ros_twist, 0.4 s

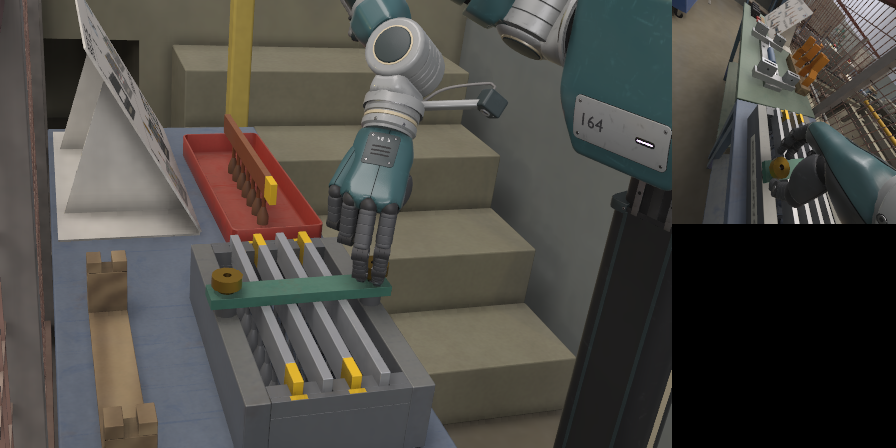R 421 -31 125, 1 0 -100, 78 63 1, 36, tips 15 21 124, 24 73 125, 6 73 125, -10 40 66, -21 39 60. Base. Camera 968 573 549, -57 -70 -43, -80 59 10

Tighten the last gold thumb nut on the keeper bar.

twist: {linear: {x: 0.000, y: 0.000, z: 0.000}, angular: {x: 0.00, y: 0.00, z: 0.00}}
gripper: {position: 0.027}
thumb: {thumb_x: 0.000, thumb_y: 0.014, thumb_z: 0.000}
index: {index_x: 0.000, index_y: -0.011, index_z: 0.000}
middle: {middle_x: 0.000, middle_y: -0.010, middle_z: 0.000}
ring: {ring_x: 0.000, ring_y: 0.000, ring_z: 0.000}
little: {little_x: 0.000, little_y: 0.000, little_z: 0.000}
cmd_vel: {linear: {x: 0.000, y: 0.000}, angular: {z: 0.000}}
